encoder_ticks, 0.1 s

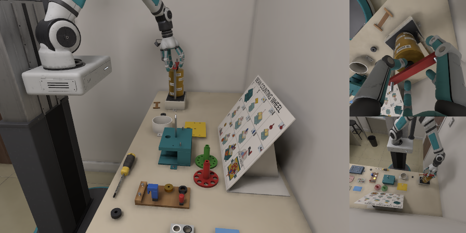R joints -53 30 100 -13 43 65, 436 438 240, 19 0 -98, 98 -5 19, 65, tips 0 -15 146, 67 -22 150, 31 43 147, -31 42 147, -67 -22 150. Torso joints 730. Base. Camera 524 -811 525, -6 90 -44, 100 6 -1
1444,2395,3188,1902,2542,2787,65,0,-15,146,67,-22,150,31,43,147,-31,42,147,-67,-22,150,730,0,0,2048

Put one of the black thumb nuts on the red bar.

1444,2394,3187,1902,2544,2787,66,0,-22,147,69,-22,148,31,42,147,-31,42,147,-69,-23,148,730,0,0,2048
